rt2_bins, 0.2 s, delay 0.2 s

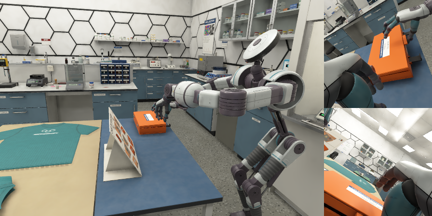R 753 -354 905, 69 10 -72, 71 10 70, 101, tips 21 -3 153, 34 118 155, 9 118 155. L 750 -45 971, 0 0 -100, -54 84 0, 30, tips 22 -32 153, 33 -83 155, 9 -83 155. Base. Camera 903 1322 1445, -10 -95 -28, -99 10 3

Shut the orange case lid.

0 128 128 126 128 128 128 44 128 128 128 128 128 128 128 128 128 128 128 128 128 128 128 189 128 128 128 128 128 128 128 128 128 128 128 128
